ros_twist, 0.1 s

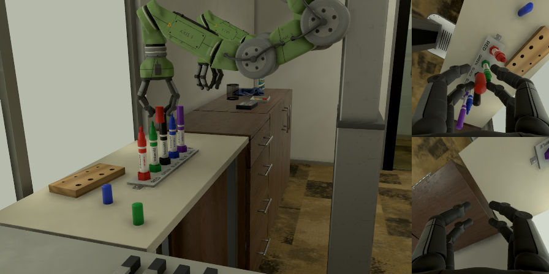R 442 -351 204, 0 0 -100, 50 87 0, 31, tips 19 -24 147, 18 24 146, -18 23 147, -18 -23 146. L 414 173 201, 0 -1 -100, 89 45 -1, 35, tips 19 25 147, 18 -25 147, -18 -18 145, -18 18 145. Base. Camera -64 1125 398, 33 -91 -25, -94 -33 -2

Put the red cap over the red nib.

right_twist: {linear: {x: 0.000, y: 0.000, z: 0.000}, angular: {x: 0.00, y: 0.00, z: 0.00}}
right_gripper: {position: 0.031}
right_thumb: {thumb_x: 0.000, thumb_y: 0.000, thumb_z: 0.000}
right_index: {index_x: 0.000, index_y: 0.000, index_z: 0.000}
right_middle: {middle_x: 0.000, middle_y: 0.000, middle_z: 0.000}
right_ring: {ring_x: 0.000, ring_y: 0.000, ring_z: 0.000}
left_twist: {linear: {x: 0.080, y: 0.142, z: 0.048}, angular: {x: -0.02, y: -0.02, z: 0.09}}
left_gripper: {position: 0.035}
left_thumb: {thumb_x: 0.000, thumb_y: 0.000, thumb_z: 0.000}
left_index: {index_x: 0.000, index_y: 0.000, index_z: 0.000}
left_middle: {middle_x: 0.000, middle_y: 0.000, middle_z: 0.000}
left_ring: {ring_x: 0.000, ring_y: 0.000, ring_z: 0.000}
cmd_vel: {linear: {x: 0.000, y: 0.000}, angular: {z: 0.00}}
